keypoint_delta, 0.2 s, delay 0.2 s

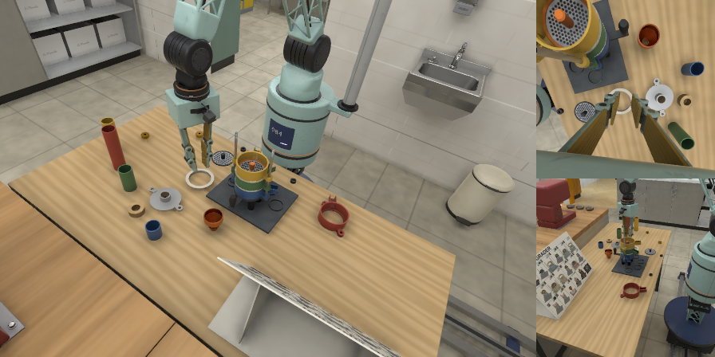R -143 645 709, 3 100 0, -82 2 -57, 30. Base. Camera 774, 8 70 71, 99 -11 0

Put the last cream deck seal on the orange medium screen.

R493546541496501501495499501 B500500500
